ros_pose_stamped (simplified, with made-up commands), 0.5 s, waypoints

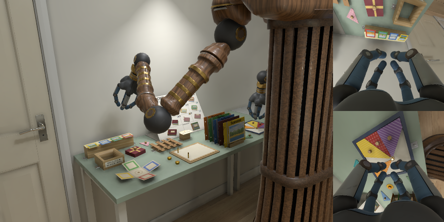R 472 -360 98, 20 -6 -98, -46 88 -15, 24, tips 0 -22 179, 22 0 178, 0 21 179, -21 -1 179. L 600 540 301, 46 27 -85, -83 46 -31, 24, tips 0 22 179, 22 0 179, 0 -22 179, -21 0 179. Camera -760 1005 646, 85 -46 -27, -49 -87 -5
right_pose: {position: {x: 0.4722, y: -0.3597, z: 0.0981}, orientation: {x: -0.242, y: 0.965, z: -0.053, w: 0.088}}
right_gripper: {position: 0.0238}
right_thumb: {thumb_x: 0.0000, thumb_y: -0.0220, thumb_z: 0.1785}
right_index: {index_x: 0.0220, index_y: -0.0002, index_z: 0.1783}
right_middle: {middle_x: 0.0000, middle_y: 0.0214, middle_z: 0.1785}
right_ring: {ring_x: -0.0214, ring_y: -0.0005, ring_z: 0.1791}
left_pose: {position: {x: 0.5999, y: 0.5398, z: 0.3007}, orientation: {x: -0.517, y: 0.810, z: -0.013, w: 0.276}}
left_gripper: {position: 0.0241}
left_thumb: {thumb_x: 0.0000, thumb_y: 0.0219, thumb_z: 0.1785}
left_index: {index_x: 0.0215, index_y: 0.0001, index_z: 0.1789}
left_middle: {middle_x: 0.0000, middle_y: -0.0218, middle_z: 0.1786}
left_ring: {ring_x: -0.0214, ring_y: 0.0001, ring_z: 0.1790}

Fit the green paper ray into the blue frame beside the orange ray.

right_pose: {position: {x: 0.4054, y: -0.2195, z: 0.1703}, orientation: {x: -0.441, y: 0.897, z: 0.000, w: 0.000}}
right_gripper: {position: 0.0235}
right_thumb: {thumb_x: 0.0000, thumb_y: -0.0221, thumb_z: 0.1785}
right_index: {index_x: 0.0222, index_y: -0.0002, index_z: 0.1783}
right_middle: {middle_x: 0.0000, middle_y: 0.0222, middle_z: 0.1782}
right_ring: {ring_x: -0.0207, ring_y: -0.0005, ring_z: 0.1783}
left_pose: {position: {x: 0.6006, y: 0.5403, z: 0.3001}, orientation: {x: -0.517, y: 0.810, z: -0.013, w: 0.276}}
left_gripper: {position: 0.0243}
left_thumb: {thumb_x: 0.0000, thumb_y: 0.0222, thumb_z: 0.1793}
left_index: {index_x: 0.0218, index_y: 0.0000, index_z: 0.1791}
left_middle: {middle_x: 0.0000, middle_y: -0.0221, middle_z: 0.1794}
left_ring: {ring_x: -0.0217, ring_y: 0.0000, ring_z: 0.1792}
